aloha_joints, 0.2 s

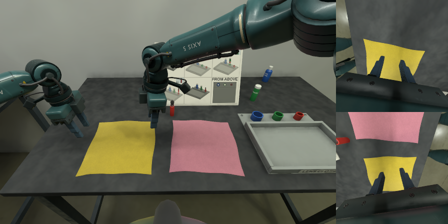R joints 118 -2 -129 75 -44 58 -47, 487 50 143, -1 13 -99, -98 -22 -2, 42. L joints 79 58 -80 95 -90 88 -55, 480 293 105, -1 -12 -99, 100 -2 -1, 42. Torso joints 423. Base. Head 0 41. Camera 114 0 499, 75 0 -66, 0 -100 0
[1.384, 1.009, -1.399, 1.655, -1.565, 1.528, -0.953, 0.38, 2.052, -0.040, -2.253, 1.317, -0.762, 1.016, -0.824, 0.38, 0.423, 0.000, 0.000, 0.000, -0.001, 0.716]

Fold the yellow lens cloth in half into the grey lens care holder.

[1.374, 0.988, -1.401, 1.604, -1.568, 1.510, -0.958, 0.34, 1.967, -0.079, -2.248, 1.248, -0.809, 0.988, -0.679, 0.34, 0.423, 0.000, 0.000, 0.000, -0.001, 0.715]
